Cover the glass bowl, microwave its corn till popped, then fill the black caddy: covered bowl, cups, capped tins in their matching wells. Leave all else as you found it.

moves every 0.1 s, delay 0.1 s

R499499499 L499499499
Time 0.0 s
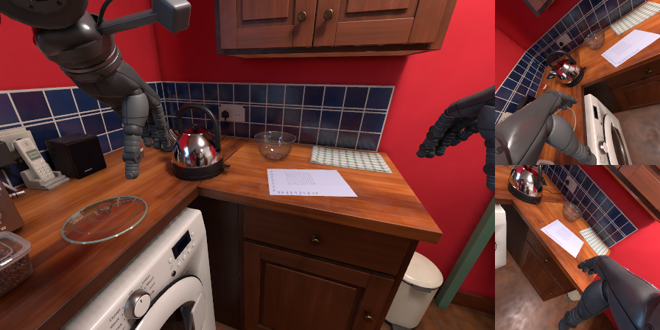C524 R584536326500600500498500600096t515488623i521606624m504606625r487607622l472604602e627534255 L464533328500600500502500400096t515512623i521394624m504394625r487393622l472396602e400519271 E499515

E509501
E530504
E562509
E596514
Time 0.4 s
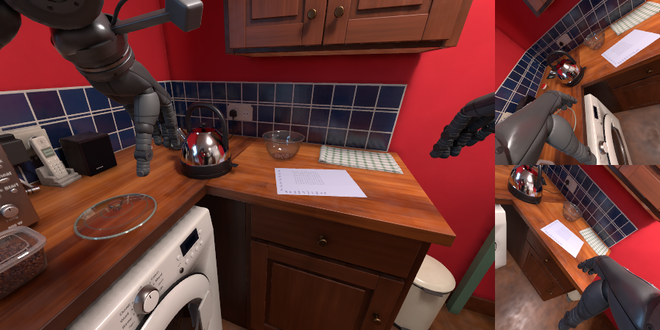C525 R593536318500600500508500600096t515488623i521606624m504606625r487607622l472604602e629534243 L473533331500600500492500400096t515512623i521394624m504394625r487393622l472396602e405518281 E505515

E624518
E643520
E650521
E645520
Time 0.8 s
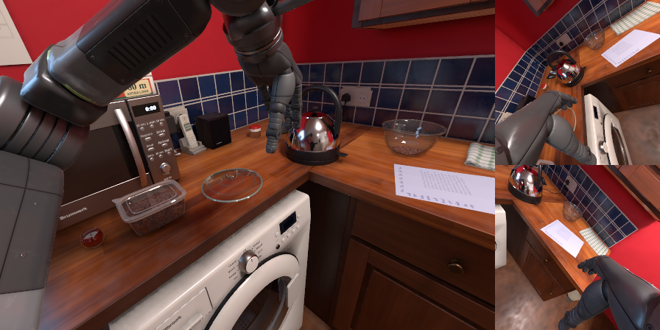C527 R627535257500600500559500581096t515488623i521606624m504606625r487607622l472604602e619533175 L532532331500600500441500419096t515512623i521394624m504394625r487393622l472396602e447517324 E536520

E628518
E599514
E564509
hold
